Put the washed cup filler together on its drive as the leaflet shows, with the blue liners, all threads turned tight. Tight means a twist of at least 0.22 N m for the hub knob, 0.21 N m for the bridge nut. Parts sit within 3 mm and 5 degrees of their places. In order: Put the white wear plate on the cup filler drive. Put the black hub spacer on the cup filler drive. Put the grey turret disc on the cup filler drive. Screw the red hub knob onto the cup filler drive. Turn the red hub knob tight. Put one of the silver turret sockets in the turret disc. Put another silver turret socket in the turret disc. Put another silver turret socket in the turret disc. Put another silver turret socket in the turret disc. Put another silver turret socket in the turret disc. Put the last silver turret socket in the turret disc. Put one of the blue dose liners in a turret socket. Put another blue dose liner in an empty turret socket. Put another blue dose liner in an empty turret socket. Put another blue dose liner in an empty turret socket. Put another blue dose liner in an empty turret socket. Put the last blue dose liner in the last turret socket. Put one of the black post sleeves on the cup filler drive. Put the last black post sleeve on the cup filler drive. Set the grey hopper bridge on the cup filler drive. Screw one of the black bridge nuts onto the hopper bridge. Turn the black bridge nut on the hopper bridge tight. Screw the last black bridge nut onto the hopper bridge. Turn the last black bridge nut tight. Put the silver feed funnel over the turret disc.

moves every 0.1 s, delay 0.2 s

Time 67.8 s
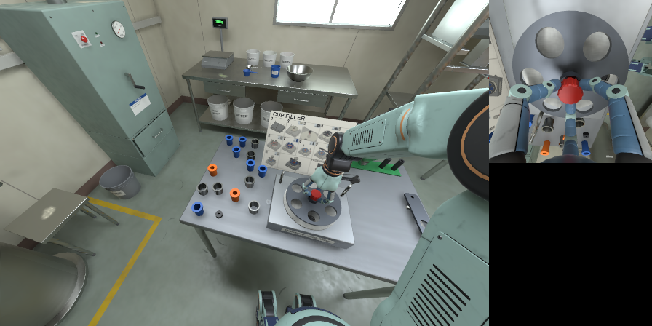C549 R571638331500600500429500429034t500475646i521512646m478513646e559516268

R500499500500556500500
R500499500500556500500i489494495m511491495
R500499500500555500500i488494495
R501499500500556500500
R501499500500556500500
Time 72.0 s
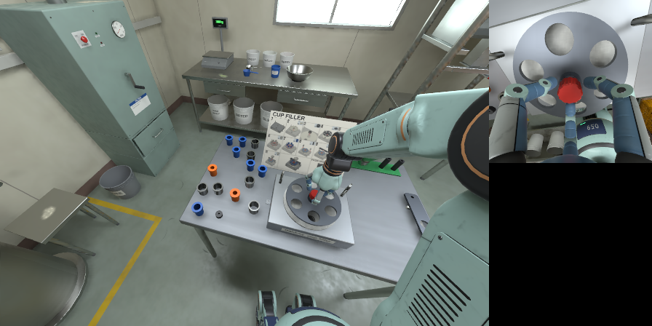C549 R571638331500600500571500430048t500468647i528516646m472516647e559516268

R500500500500445500500
R500500500500445500500
R500500500500444500500
R500500500500445500500
R500500500500444500500
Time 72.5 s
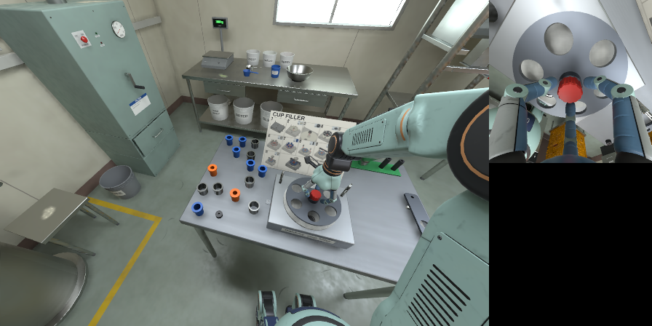C549 R571638331500600500597500525048t500468647i528516646m472516647e559516268

R500500500500444500500
R500500500500445500500
R500500500500444500500
R500500500500444500500
R500500500500445500500
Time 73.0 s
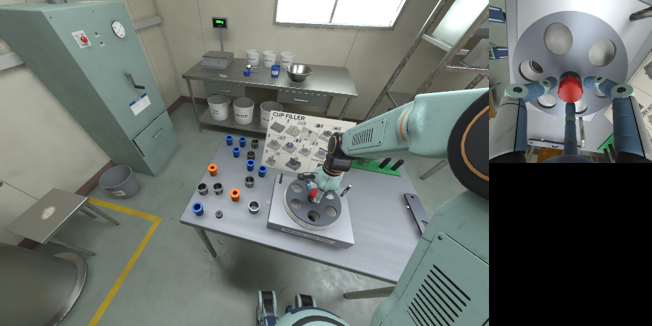C549 R571638331500600500527500596048t500468647i528516646m472516647e559516268

R500500500500445500500
R500500500500445500500
R500500500500444500500
R500500500500448500500
R500500500500468500500
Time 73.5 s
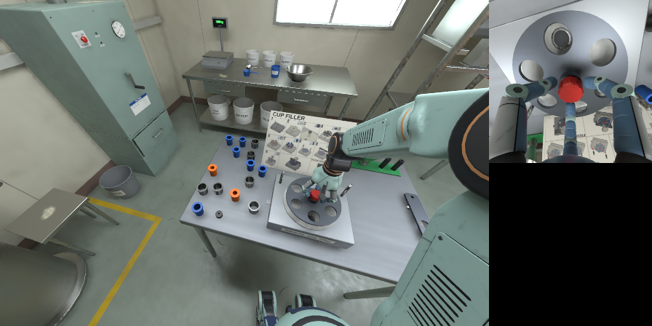C549 R571638331500600500439500579048t500468647i528516646m472516647e559516268

hold
hold
hold
Rt500512500i490495501m510494500
Rt500509497i491495497m511494496
Rt500504500i497498500m504498500
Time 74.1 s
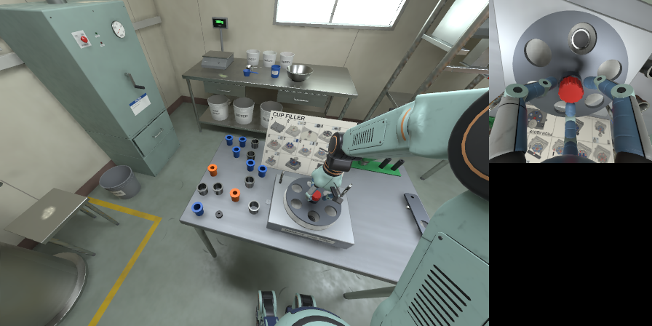C549 R571638331500600500413499550047t500468647i527516646m472516647e559516268

Rt500506498i492495497m507496497
Rt500518493i478487489m521488490
Rt500525488i469482482m530483482
R500499500500512500500
R500499500500533500500
R500499500500548500500i470484482
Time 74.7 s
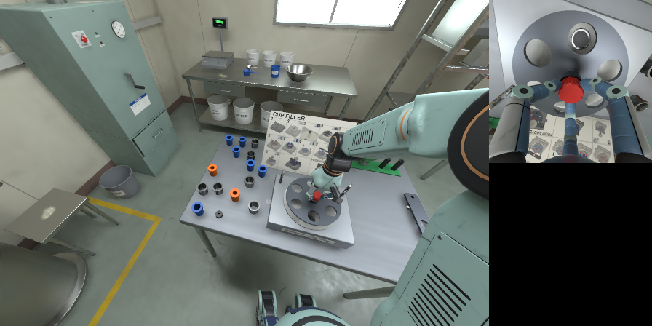C549 R571638331500600500414499552032t500477646i522512646m479512646e559516268

R499499500500552500500t500525487i468483480m529483481
R499499500500553500500t500528485i465481476m533481477
R500498500500554500500t500531482i462480472m536480473
R500498500500554500500t500532481i461479470m537479471
R500498500500554500500
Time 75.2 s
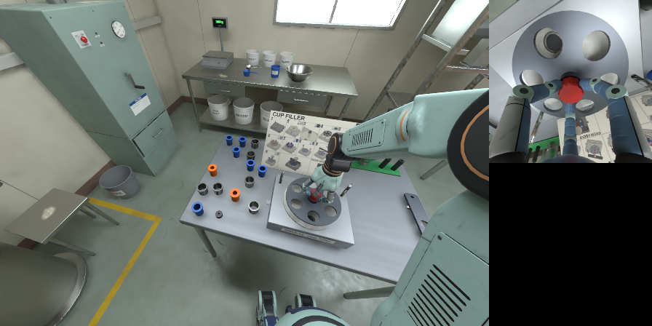C549 R570638331500600500487500599032t500477646i522512646m479511646e558516268

R500498500500553500500
R500498500500553501500
R500498500500554501500
R500498500500554500500
R500498500500554500500
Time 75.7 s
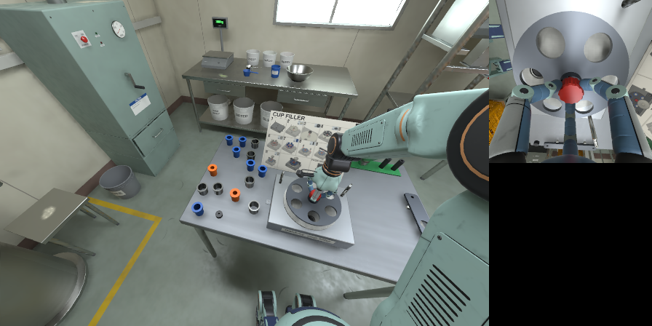C549 R570639331500600500577500564031t500477646i522512646m479511646e559516268

R500498500500554500500
R501498500500553500500
R501498500500553500500t500529484i464481475m534481476
R501498500500550500500t500526486i466484478m531482479
R501498500500543500500t500529484i462483474m533479476
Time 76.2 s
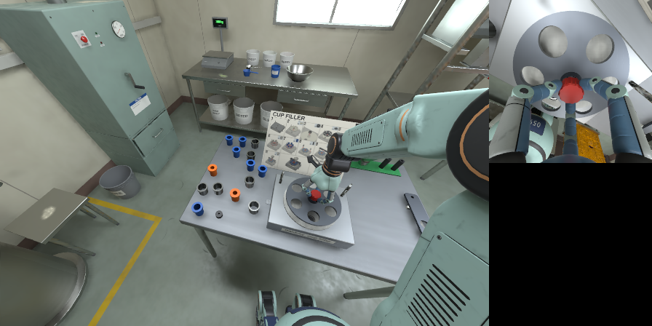C549 R570639331500600500598500479031t500477646i522511646m480512646e559516268

R501498500500535500500t500532481i458482470m535477472
R501498500500528500500i457484470m533475472
R502498501500524500500i456486470
R502497501500520500500i455488470m530473473
R502497500500517500500
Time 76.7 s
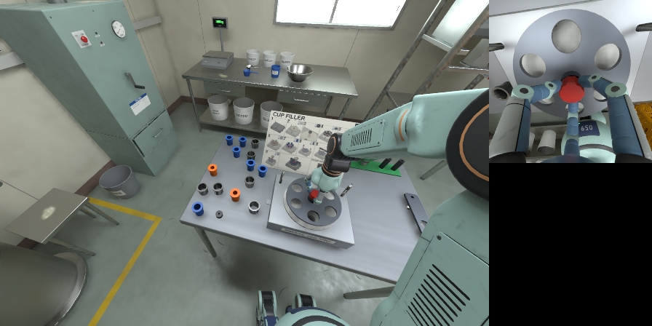C549 R570639331500600500555500417032t500477646i526507646m484515645e559516268

R503498500500514500500i455489470m529470473
R503498500500509500500
R502497500500505500500t501531481i454491470m528469473
hold
Rt501531482i453492470m527468473
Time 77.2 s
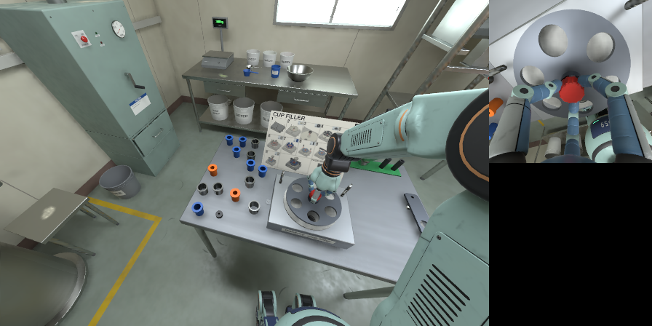C549 R570639331500600500536500407032t500477646i526507646m484516645e559516268

Rt501531481i453492469m527467472
Rt501517492i472495487m517481488
Rt500500499i500499500m501500500
R502496499t500498500i502501500m498501500
R503496500t500497500i503502500m497502500
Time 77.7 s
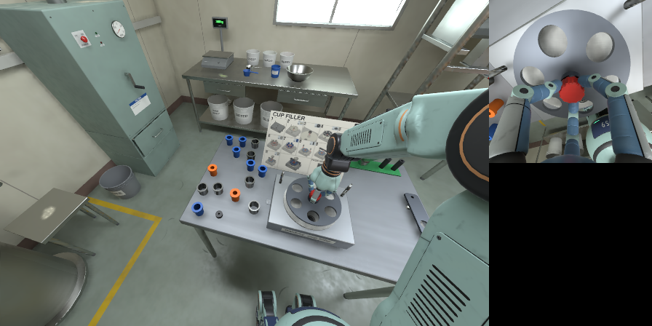C549 R570639331500600500536500407032t500477646i525507646m484516646e559516268

R502495500t500491500i507507500m490503500
R500493499t500481499i512512500m480507499
R497487499500499500500t500484500i509511500m482504500
R494479500500497500500t500491500i505508500m489502500
R483479500500493500500m497499500
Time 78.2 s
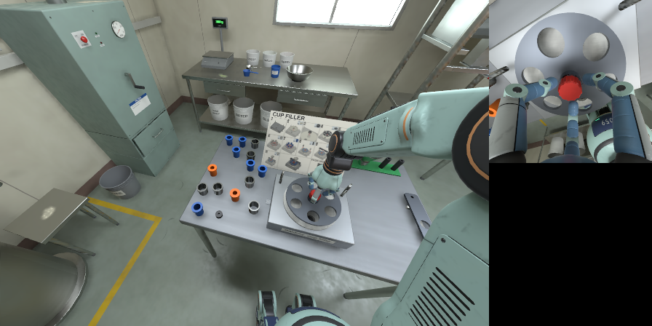C549 R570636331500600500534500406054t500465646i533513646m473521646e558515267

R466488500500488500500i500502500
R454498500499486500500t500501500
R451504501499485501500i500501500
R451509501500485501500
R451511501500485501500
